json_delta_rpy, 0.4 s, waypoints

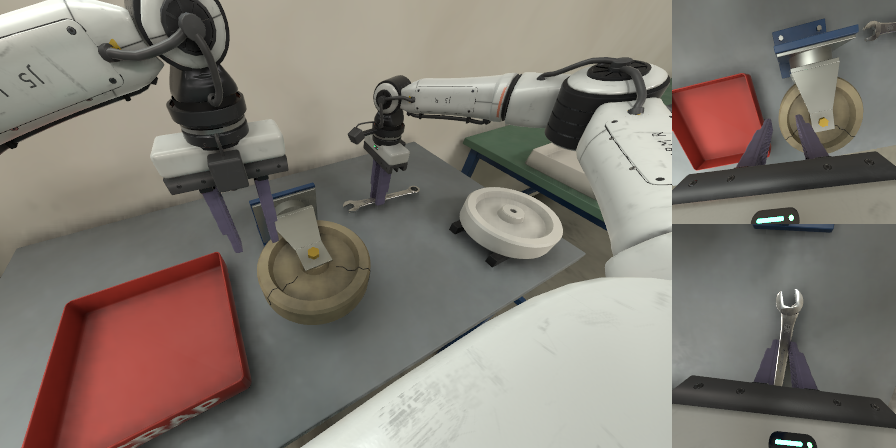R 541 -386 29, -1 0 -100, 99 -13 -1, 20. L 419 -46 168, 0 1 -100, -11 -99 -1, 44. Base. Head -29 46. Camera 141 -39 451, 62 -33 -71, -48 -88 0

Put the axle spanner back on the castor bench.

{"right": {"position": {"x": 2.4, "y": -0.9, "z": -14.8}, "rotation": {"roll": -0.1, "pitch": -0.3, "yaw": 0.0}, "grip": 0.00}, "left": {"position": {"x": -30.2, "y": -71.5, "z": -12.3}, "rotation": {"roll": -0.3, "pitch": -0.2, "yaw": -14.7}}, "base": {"forward": 0.0, "left": 0.1, "turn_left": 0.0}}
